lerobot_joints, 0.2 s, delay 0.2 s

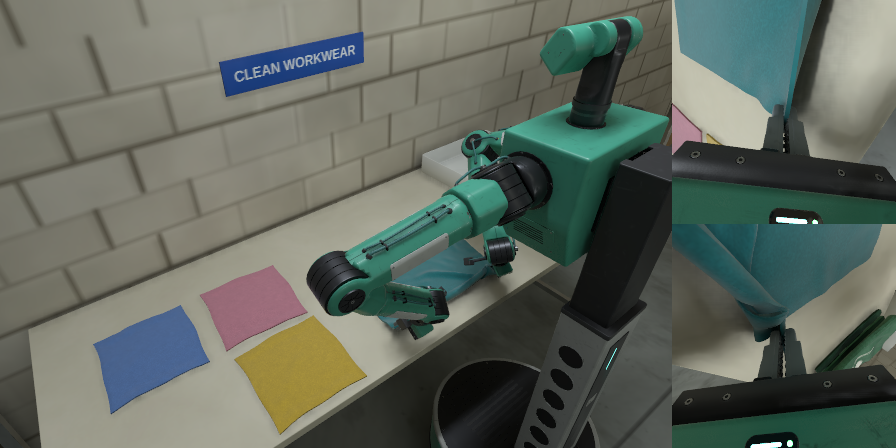R joints 70 -13 -137 115 -114 103 -103, 237 -64 41, 35 -55 -76, 82 -22 53, 4. L joints 44 81 -127 135 -31 -60 23, 237 368 36, 56 1 -83, -83 -1 -56, 3. Torso joints 757. Base. Camera -400 973 1025, 69 -44 -58, -57 -82 -5
{"right_j1.pos": 69.6, "right_j2.pos": -12.8, "right_j3.pos": -137.0, "right_j4.pos": 115.4, "right_j5.pos": -114.1, "right_j6.pos": 102.6, "right_j7.pos": -103.0, "right_grip.pos": 4, "left_j1.pos": 43.5, "left_j2.pos": 81.4, "left_j3.pos": -126.7, "left_j4.pos": 135.3, "left_j5.pos": -31.4, "left_j6.pos": -59.7, "left_j7.pos": 23.5, "left_grip.pos": 3, "t1.pos": 756.9, "forward.pos": 0.0, "left.pos": 0.0, "turn_left.pos": 0.0}

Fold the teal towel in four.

{"right_j1.pos": 68.6, "right_j2.pos": -13.4, "right_j3.pos": -138.0, "right_j4.pos": 115.3, "right_j5.pos": -115.1, "right_j6.pos": 103.0, "right_j7.pos": -101.3, "right_grip.pos": 1, "left_j1.pos": 39.3, "left_j2.pos": 81.1, "left_j3.pos": -124.0, "left_j4.pos": 134.6, "left_j5.pos": -34.0, "left_j6.pos": -60.3, "left_j7.pos": 25.0, "left_grip.pos": 1, "t1.pos": 756.7, "forward.pos": -0.1, "left.pos": 0.0, "turn_left.pos": 0.0}
